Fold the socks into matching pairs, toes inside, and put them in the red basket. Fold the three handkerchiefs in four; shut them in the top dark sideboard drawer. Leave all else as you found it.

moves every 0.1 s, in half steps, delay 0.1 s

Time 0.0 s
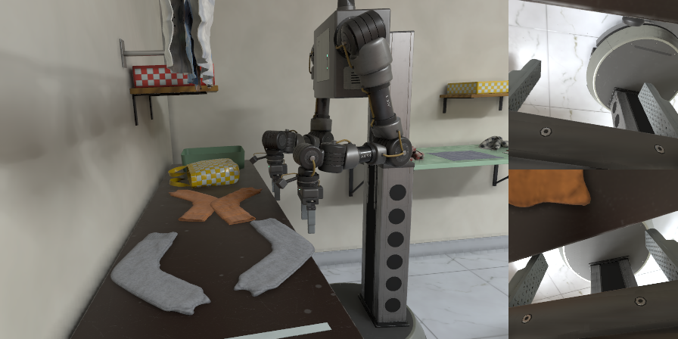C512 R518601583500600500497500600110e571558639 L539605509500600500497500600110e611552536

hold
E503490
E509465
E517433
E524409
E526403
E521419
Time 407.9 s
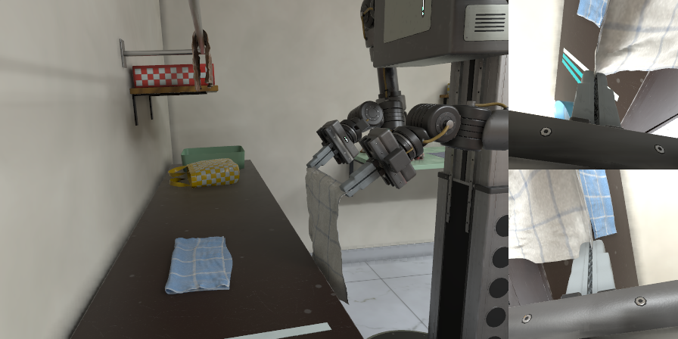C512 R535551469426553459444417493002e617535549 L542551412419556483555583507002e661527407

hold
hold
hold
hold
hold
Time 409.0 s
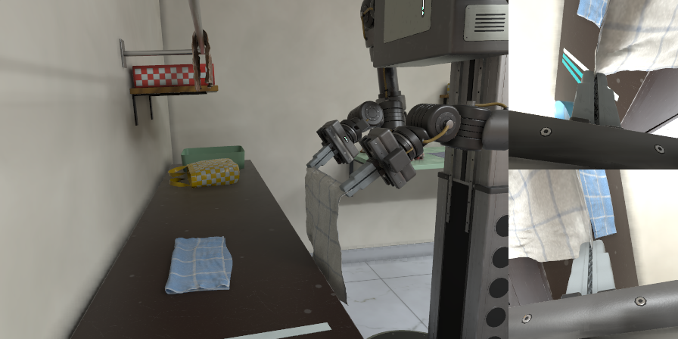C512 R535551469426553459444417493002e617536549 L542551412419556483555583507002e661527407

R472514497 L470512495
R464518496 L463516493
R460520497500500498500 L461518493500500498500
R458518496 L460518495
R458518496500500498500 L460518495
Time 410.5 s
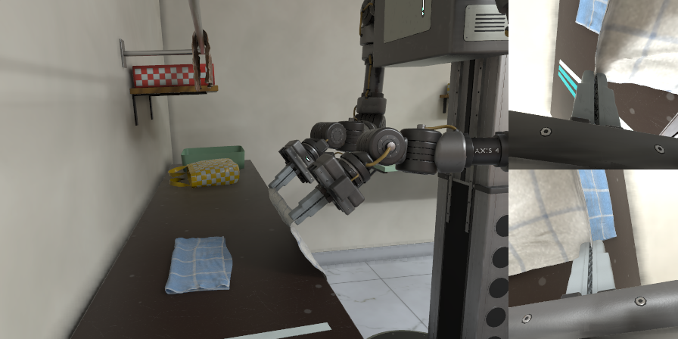C512 R509563465428555459442419492002e595536547 L516563409421558483558581507002e636533404

R460518497500500498500 L460516495500500498500
R458514496 L461514493500500498500
R458514496 L461512493
R458512496501502496500 L458512494500500498500
R458512496 L456510494499500498500
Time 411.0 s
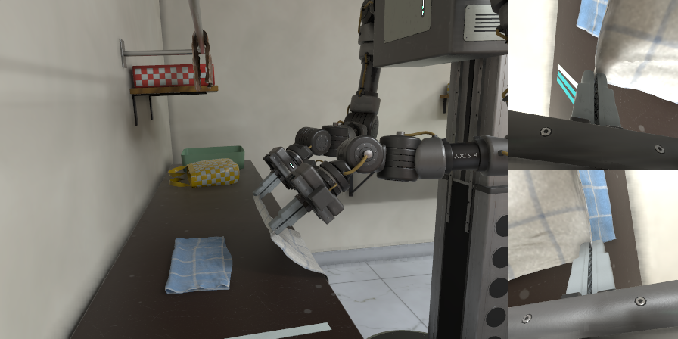C512 R499567464428556459441420492002e588534545 L507567407422560483559580508002e626534404

R458510496 L459510492499500496500
R458508496500500498500 L458508494
R456508496 L458508494
R456508496501500496500 L458506494500500498500
R456508496 L458506494
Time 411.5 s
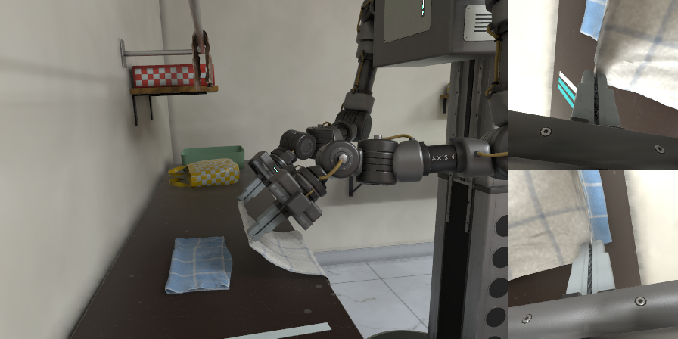C512 R488570462429558460439421492002e578531540 L495570406423561483561579508002e613533405

R458504496 L458504494501500496500
R464504498500500498500 L464504496
R474502498 L474502496
R485500501500500498500
L496498499
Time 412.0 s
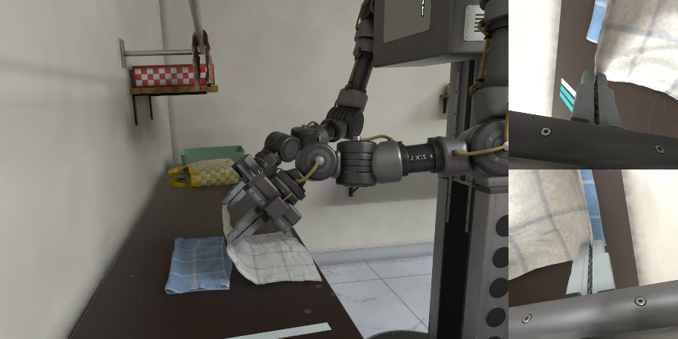C512 R479571461430559460438422492002e572529537 L486571405424563483562578508002e605532405

R500500502
hold
hold
hold
L500500498
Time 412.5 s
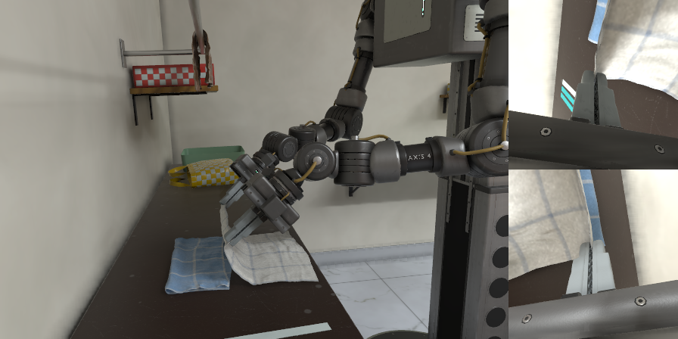C512 R479571461431560459438422492002e572529537 L486571405424563484562578508002e605532405

R504498501 L504500499500498500500
R510498502 L511500498
R518498504500500498500 L520498501500498498500
R526498504500498498500 L528496503
R530498505500498498500 L534496502500498498500
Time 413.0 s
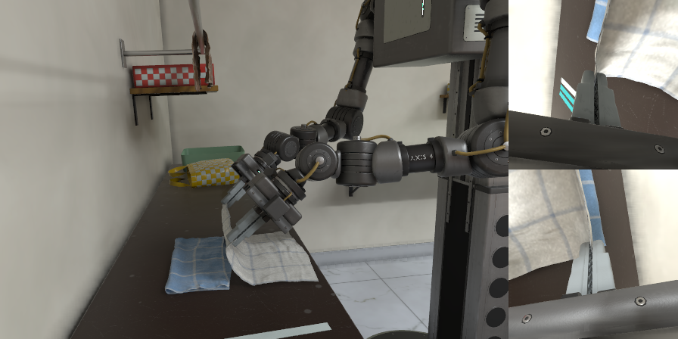C512 R481571462431560459437422492002e573529538 L488571405424563483563577509002e607532405

R532498505500498498500 L538500503499498498500
R532500505500498498500 L536500502499496498500
R530500505500498498500 L536502502
R530502505500498498500 L534500502501498496500
R530502505501498496500 L534502504501498496500
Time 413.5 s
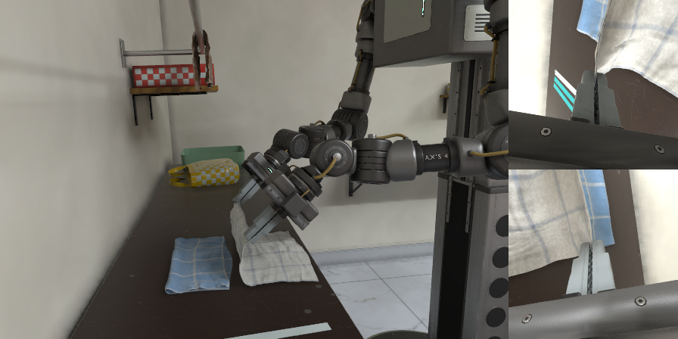C512 R489571462433561458436424490002e579532542 L498571406426564482564576510002e616533404

R530504505 L534502504
R530508505 L534510504500498498500e529504507
R530514505 L530512503
R528518504500500498500 L530520503
R528524504 L528522503
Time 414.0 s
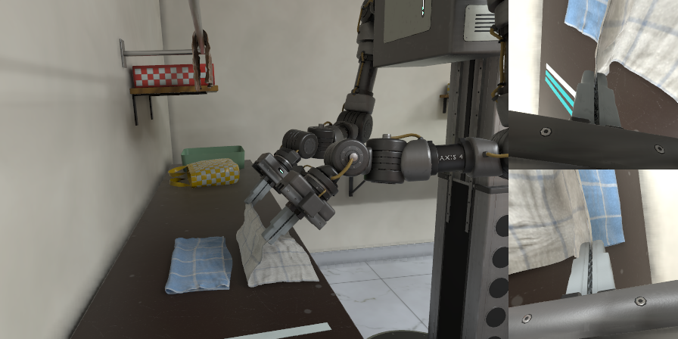C512 R495572463434562457435425489002e583533544 L505572407427566481565575511002e621534405

R525526506 L528526503499498498500
R525526506 L526524502
R527524506500500498500 L528524503
R528524504 L526524502500500498500
R524524504500500498500 L526526502
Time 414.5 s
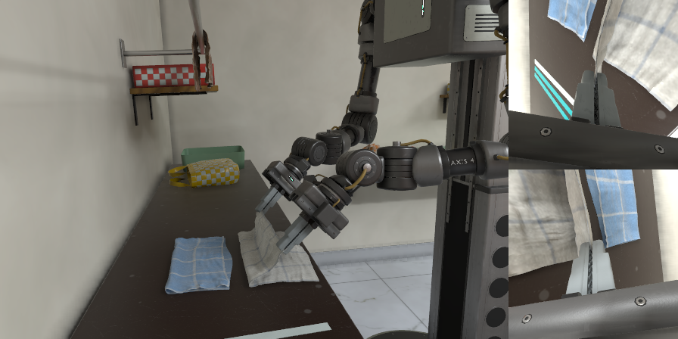C512 R503579464436563457434426489002e589535546 L513579408428567481566574511002e628534406

R524528504502500499500 L524528502
R523528506 L524528502500500498500
R523526506500500498500 L524524502
R525524506 L528524503500498498500
R528522504500500498500 L528522503500498498500
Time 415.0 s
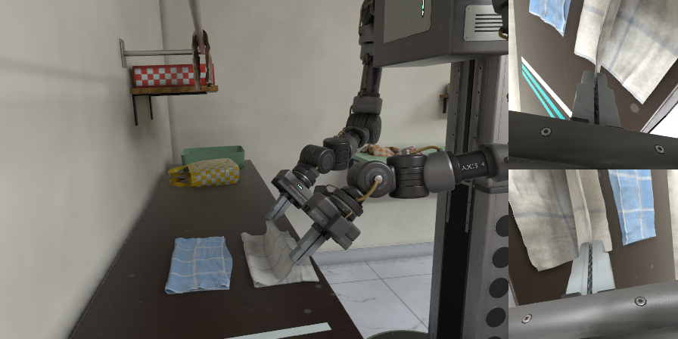C512 R508585465436564457433426489002e592535547 L518585409429568481567573512002e632534406

R530522505501500496500 L528520503
R526518504e521502499 L526518502499500498500
R519514505 L522514501499500496500
R514510503 L514510501
hold
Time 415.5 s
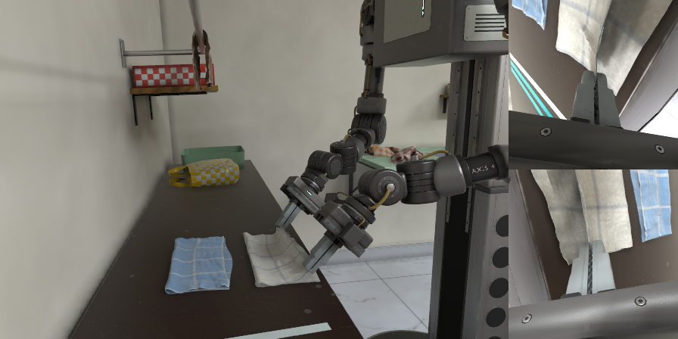C512 R515590466438566457432428488002e597536547 L525589409430569481568572512002e637533407

L502502499500500500500
hold
hold
R500498502502500499512 L500500500500500500512
hold
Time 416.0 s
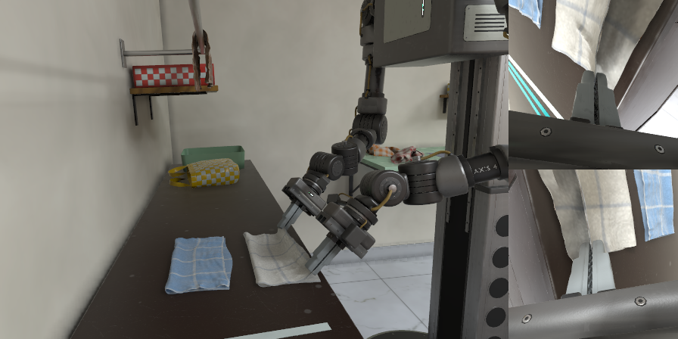C512 R515590466438566457432428488002e597536547 L525590409430569481568572512002e637533406

R500498500500500500500
hold
hold
hold
hold
R506498501 L506498501
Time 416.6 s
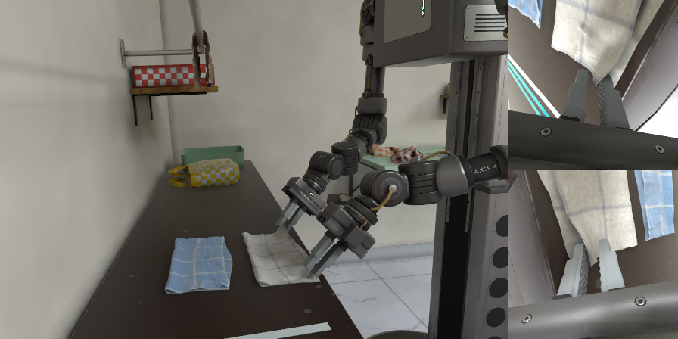C512 R515590466438566457432428488014e597536547 L525590409431569481568572512014e637533407

R514496503500500502500 L516496502
R526492504 L526492502500500502500
R532488503499500504500 L530486503499500504500
R530484503499502504500 L530482505499500506500
R528480503499502506500 L526480504499500506500
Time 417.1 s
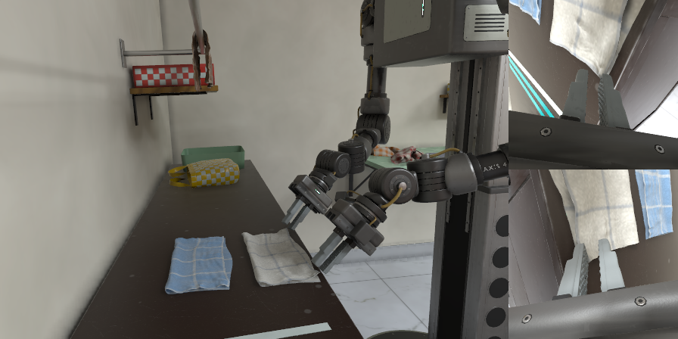C512 R521588467437564457433427489014e602536550 L531588410429568481567573512014e643532406

R524476504499502506500 L524476504499500506500
R522472503501500506500 L520472503499502506500
R518474502501500504500 L514474501
R512480503499500504500 L510480500499500504500
R506490501 L504490501
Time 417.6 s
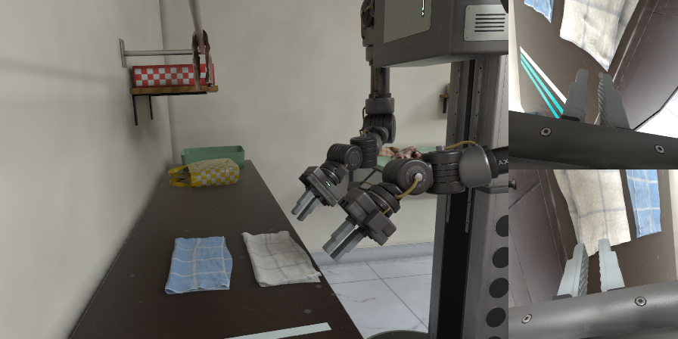C512 R526582467434562458436424489014e606536551 L535582411426565481564576511014e648531405

R502496500
L498498500
hold
hold
hold
R498480510499502506518 L496480509499502506516
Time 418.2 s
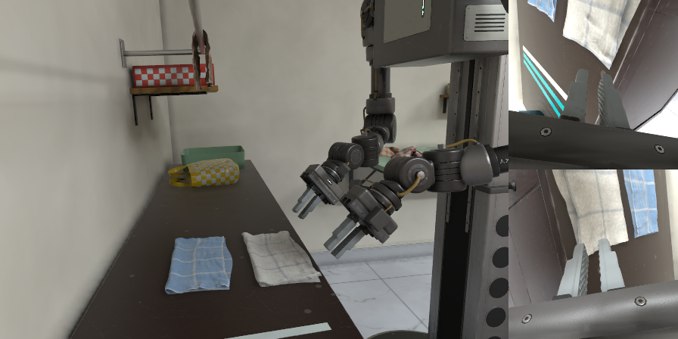C512 R526581467433561457436423489014e607536552 L536581411426564480564576511014e649530405

R493456521499502514500 L491456520499502514500
R490428535497504522500 L483428535497504522500
R487412546496506528500 L479412544496504528500
R483412554495506532500 L474410551495506532500
R479418555496508534500 L471418555496506534500
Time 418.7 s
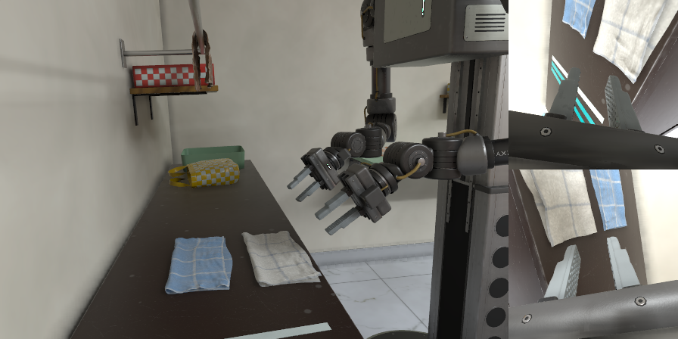C512 R524565476422547458451413494032e611536560 L532565419415549482549587507030e651531411

R471426555497510538500 L464428557496508536500
R464434555497510538500 L458434558497508538500
R458440558497510538500 L455440559497508540500
R454442557497512538500 L453444561497510538500
R449444558497512540500 L451444560497510538500
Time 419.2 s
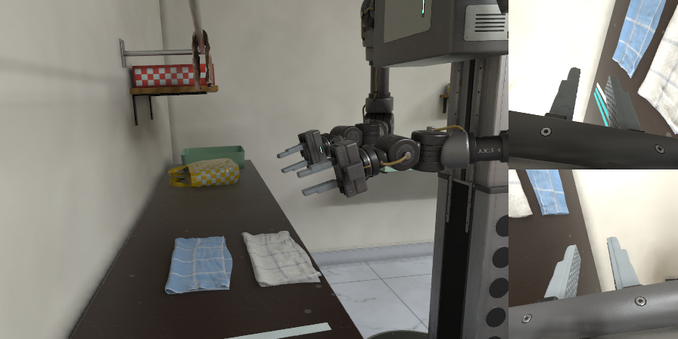C512 R516550488410522463477403498032e611536567 L523550432404522486522597502030e648533417

R446446555497512540500 L451446560497510538500
R446446553497510540500 L451446558497508538500
R451448550495510538500 L452446556495508538500
R454446549495510538500 L455444553495508538500
R456444545493510537500 L457444550493506539500
